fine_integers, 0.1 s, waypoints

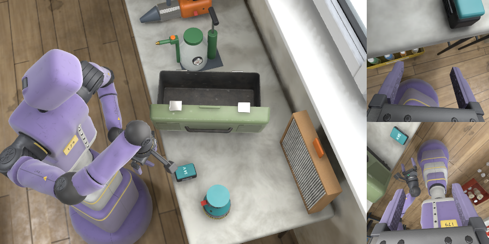R 350 27 446, 0 0 -100, 0 -100 0, 68. L 238 163 34, 66 20 -73, 41 -91 12, 68. Camera 676 -263 1540, -24 36 -90, 86 50 -3
34953,2694,44650,31391,4,-34,6800,23840,16256,3426,-28017,-6695,-11428,6800

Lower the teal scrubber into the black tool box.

34942,2676,44661,31405,1,-15,6800,30722,15247,4504,-25161,-8351,-12388,6800
